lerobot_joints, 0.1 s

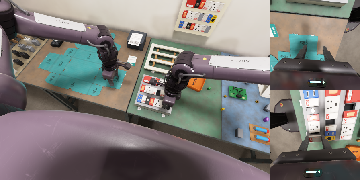R joints 88 20 -115 101 -65 -7 -100, 403 -54 95, 0 0 -100, 100 1 0, 44. L joints 94 47 -124 100 -59 -3 -128, 451 250 89, 0 0 -100, -100 -1 0, 56. Torso joints 840. Base. Camera 117 21 711, 44 14 -89, 30 -95 0
{"right_j1.pos": 88.2, "right_j2.pos": 19.6, "right_j3.pos": -115.4, "right_j4.pos": 101.1, "right_j5.pos": -64.8, "right_j6.pos": -6.7, "right_j7.pos": -100.3, "right_grip.pos": 40, "left_j1.pos": 93.7, "left_j2.pos": 47.1, "left_j3.pos": -124.0, "left_j4.pos": 100.1, "left_j5.pos": -58.6, "left_j6.pos": -3.1, "left_j7.pos": -127.9, "left_grip.pos": 51, "t1.pos": 840.5, "forward.pos": 0.0, "left.pos": 0.0, "turn_left.pos": 0.0}

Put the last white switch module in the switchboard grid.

{"right_j1.pos": 88.2, "right_j2.pos": 19.9, "right_j3.pos": -115.6, "right_j4.pos": 101.0, "right_j5.pos": -64.7, "right_j6.pos": -6.7, "right_j7.pos": -100.7, "right_grip.pos": 31, "left_j1.pos": 93.6, "left_j2.pos": 46.9, "left_j3.pos": -123.9, "left_j4.pos": 100.2, "left_j5.pos": -58.6, "left_j6.pos": -3.2, "left_j7.pos": -127.6, "left_grip.pos": 51, "t1.pos": 840.5, "forward.pos": 0.0, "left.pos": 0.0, "turn_left.pos": 0.0}
